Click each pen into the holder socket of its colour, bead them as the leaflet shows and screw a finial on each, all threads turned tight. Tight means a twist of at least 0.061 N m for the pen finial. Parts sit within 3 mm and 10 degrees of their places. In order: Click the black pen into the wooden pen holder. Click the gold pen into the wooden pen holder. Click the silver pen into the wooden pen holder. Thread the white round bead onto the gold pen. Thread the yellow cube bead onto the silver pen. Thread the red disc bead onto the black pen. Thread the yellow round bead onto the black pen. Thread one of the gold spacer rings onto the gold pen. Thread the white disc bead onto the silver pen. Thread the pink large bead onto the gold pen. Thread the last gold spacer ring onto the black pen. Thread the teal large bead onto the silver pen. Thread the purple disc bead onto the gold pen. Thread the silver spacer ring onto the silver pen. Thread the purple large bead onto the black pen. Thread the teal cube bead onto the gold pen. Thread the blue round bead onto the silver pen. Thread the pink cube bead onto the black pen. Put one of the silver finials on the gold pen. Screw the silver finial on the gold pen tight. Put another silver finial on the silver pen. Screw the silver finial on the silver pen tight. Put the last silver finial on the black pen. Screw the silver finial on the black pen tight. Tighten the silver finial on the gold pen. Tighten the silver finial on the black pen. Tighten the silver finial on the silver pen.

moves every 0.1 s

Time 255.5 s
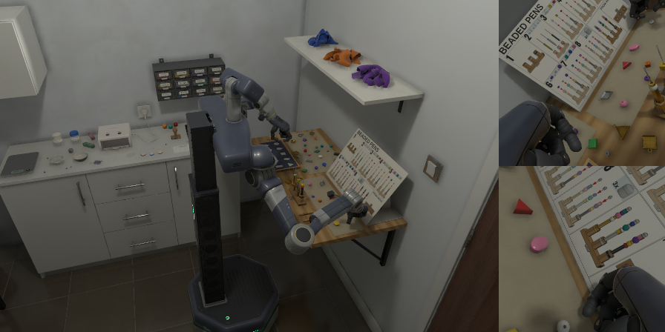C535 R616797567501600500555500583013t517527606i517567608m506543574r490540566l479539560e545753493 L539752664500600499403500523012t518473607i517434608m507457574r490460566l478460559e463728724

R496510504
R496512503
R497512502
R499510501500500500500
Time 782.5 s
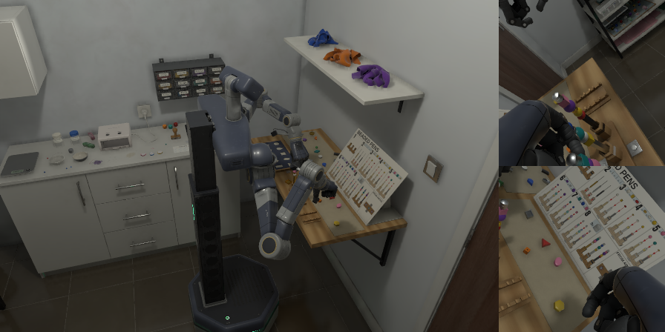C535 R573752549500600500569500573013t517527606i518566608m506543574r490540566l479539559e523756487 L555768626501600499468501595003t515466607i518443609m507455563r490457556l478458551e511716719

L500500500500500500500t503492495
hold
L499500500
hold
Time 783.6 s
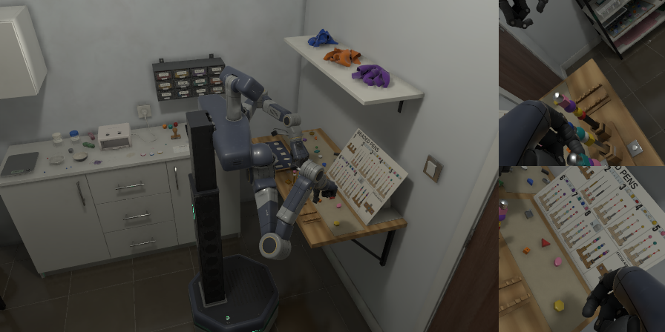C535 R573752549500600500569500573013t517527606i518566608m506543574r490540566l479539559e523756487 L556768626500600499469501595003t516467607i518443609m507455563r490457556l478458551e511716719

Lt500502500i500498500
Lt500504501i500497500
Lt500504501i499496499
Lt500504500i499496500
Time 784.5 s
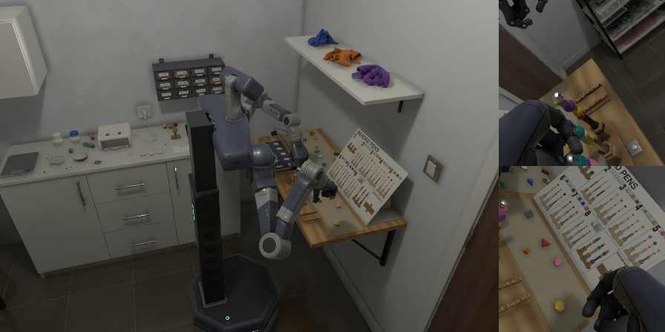C535 R573752549500600500569500573013t517527606i518566608m506543574r490540566l479539559e523756487 L555768626501600499469501595009t516470606i518437608m507455563r490457556l478458551e511716720

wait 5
Li500499500
hold
hold
Li499500501
L500498500
L501497501501499500500
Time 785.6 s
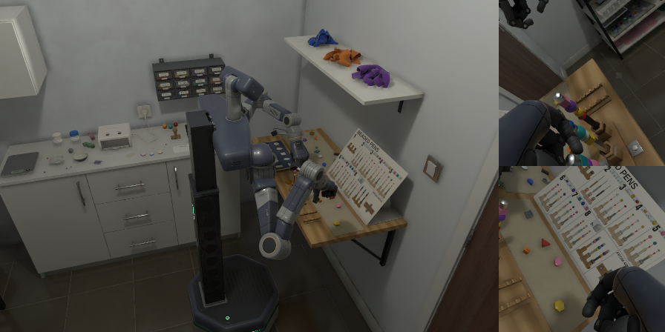C535 R573752549500600500569500573013t517527606i518566608m506543574r490540566l479539559e523756487 L556767626501600499469501595009t516470606i517437609m507455563r490457556l478458551e511716719

L502496502501498500500
L501495501501497500500
L500495501500495500500i500500499
L499497500500492500500i500498499m500501503r500501502l500501501
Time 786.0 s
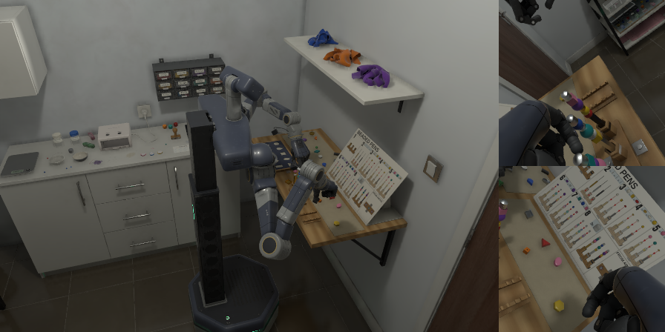C535 R573752549500600500569500573013t517527606i518566608m506543574r490540566l479539559e523756487 L557765627501600499463501593009t516470606i518437609m507455563r490457556l478458551e511714719

L498498500500490500500t501500500i500499499m500501507r500500504l501503503
L498499500500489500500m500502507r500501504l500501504
L499499500500487500500m500501507r500503504l501502504e498484499
L498499500500485500500m499500505r500503504l501501506
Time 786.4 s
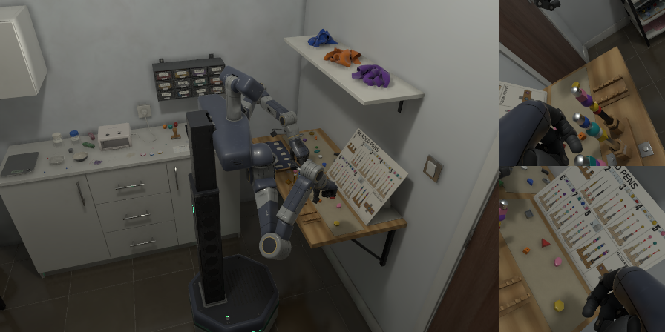C535 R573752549500600500569500573013t517527606i518566608m506543574r490540566l479539559e523756487 L557765627500600500446500584009t517470606i518436608m507457571r490459561l478460555e509709720

L498499500500484500500r500501504
L498499501500483500500i500501500r500500504l500500503
L498499500500483500500m500500501r500500502e504498498
L498499500500483500500r500500502e507504497
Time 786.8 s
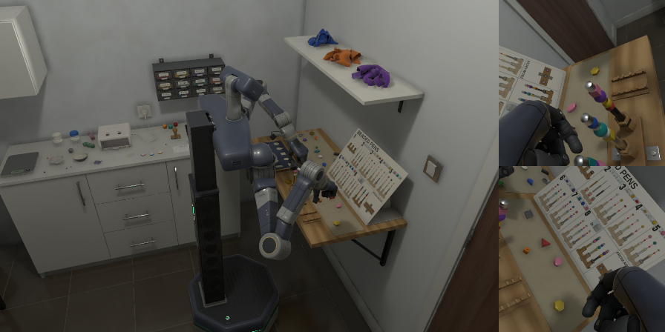C535 R573752549500600500569500573013t517527606i518566608m506543574r490540566l479539559e523756487 L556765627500600500426501568009t517470606i518436608m506457573r490460565l478461559e510704719

L499499500500484500500
L499499501500486500500
L498498500500487500500
L498499500500489500500
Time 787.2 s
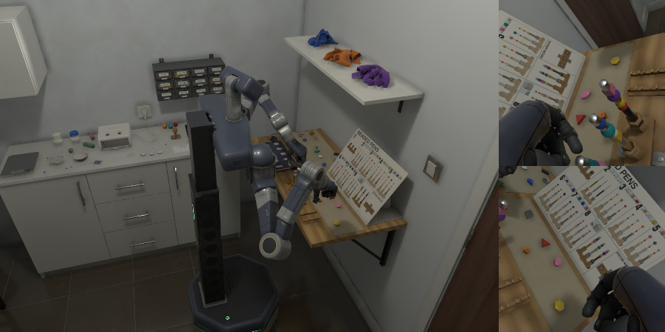C535 R573752549500600500569500573013t517527606i518566608m506543574r490540566l479539559e523756487 L556764627500600500414500551009t517470606i518436608m506457574r490460566l478461559e513703717

L498499500500491500500
L498499500500492500500
L499499500501494500500
L499500500501496500500
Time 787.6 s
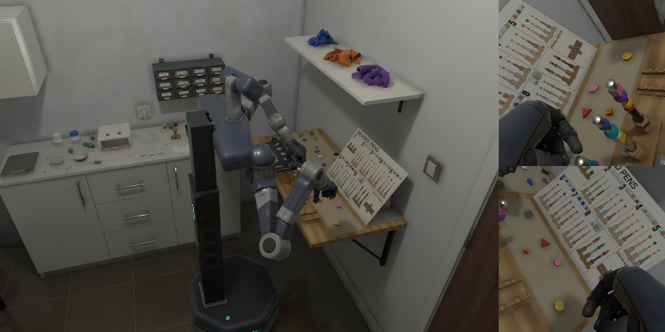C535 R573752549500600500569500573013t517527606i518566608m506543574r490540566l479539559e523756487 L556764627500600500409500541009t517470606i518436608m506457574r490460566l478461559e516702715

hold
L498500501500499500500
hold
hold
hold
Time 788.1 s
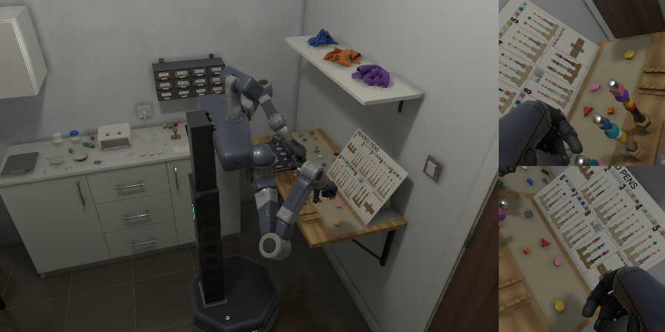C535 R573752549500600500569500573013t517527606i518566608m506543574r490540566l479539559e523756487 L556764627500600500408500540009t517470606i518436608m506457574r490460566l478461559e516702715

L500500501t501495500i501506500
L500501501
L500501501i501506499
Lt500499500i500503499
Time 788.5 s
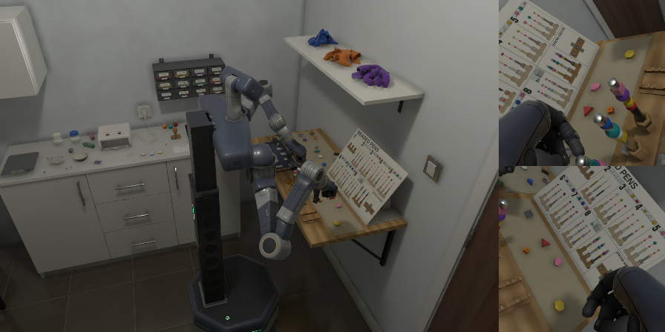C535 R573752549500600500569500573013t517527606i518566608m506543574r490540566l479539559e523756487 L556765627500600500408500540003t518467607i518441609m506457574r490460566l478461559e516702715

Lt500501499i500503498r500500499
Lt500498498i501505497m500500498r500500497l501499498
Lt500496497i501506496m500500497
Lt501495498i501505498m500500497r500500497l501499497
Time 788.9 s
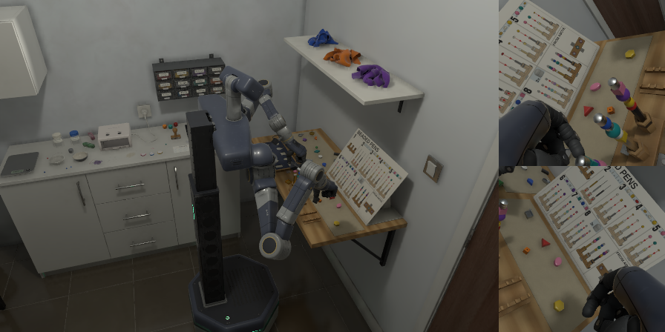C535 R573752549500600500569500573013t517527606i518566608m506543574r490540566l479539559e523756487 L556765627500600500408500540002t517467605i519443607m506457572r490460564l479460558e516702715

Lt501494498i501505498m500500497r500500497
Lm500500497l500500498
Li501506498m500500497r500500497l500500498
Lm500500497l500500498
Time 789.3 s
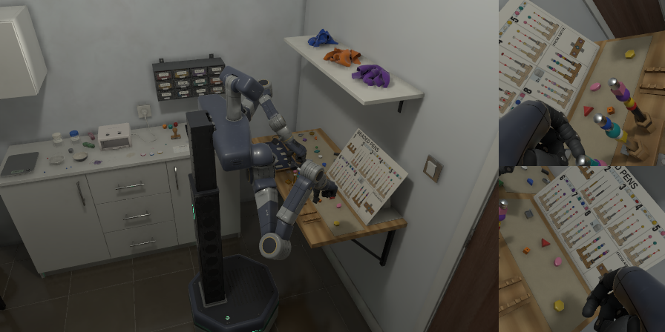C535 R573752549500600500569500573013t517527606i518566608m506543574r490540566l479539559e523756487 L556765627500600500408500540001t518466606i519443607m506457568r490460561l479460555e516702715

Lm500500497r500499497l500499498
L499499500
L499498500m500500497r500499497l500499498
L499497500
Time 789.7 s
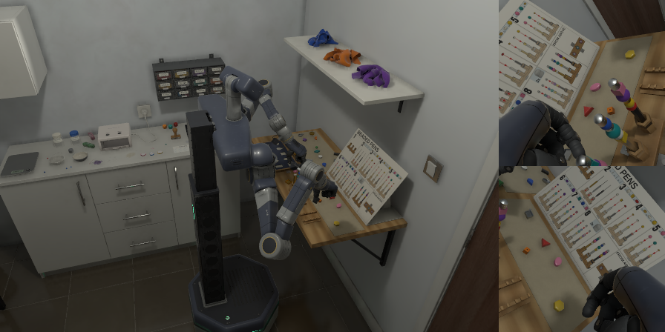C535 R573752549500600500569500573013t517527606i518566608m506543574r490540566l479539559e523756487 L556764627500600500408500540001t518466606i519444608m506457565r490459558l478459553e516702715

hold
L499498501m500499499r500499499l500499499
hold
hold
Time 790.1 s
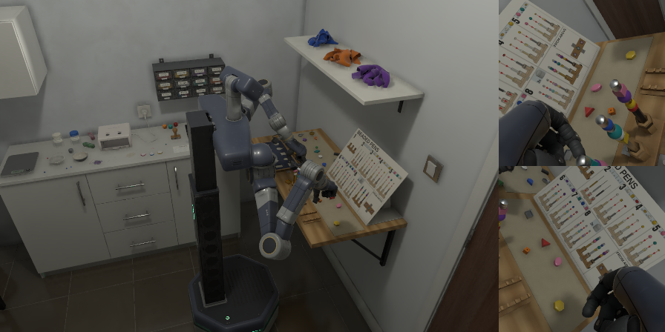C535 R573752549500600500569500573013t517527606i518566608m506543574r490540566l479539559e523756487 L556764628500600500408500540001t518466606i519444608m506456563r490458556l478458551e516702715

hold
L498496500
L498492500
L498490500
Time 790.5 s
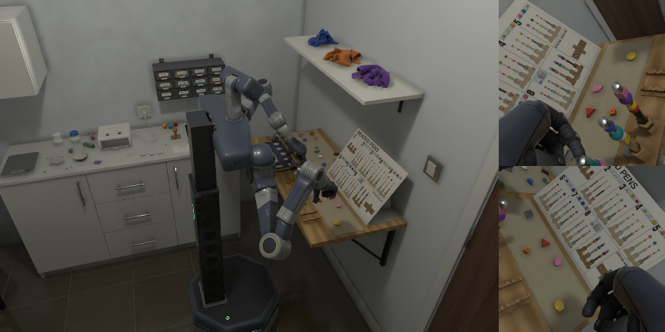C535 R573752549500600500569500573013t517527606i518566608m506543574r490540566l479539559e523756487 L556762627500600500408500540001t518466606i519444608m506456563r490458556l478458551e516701715

L499490500e499501501
L499492500e500507503
L499495500e502509501
L499500500
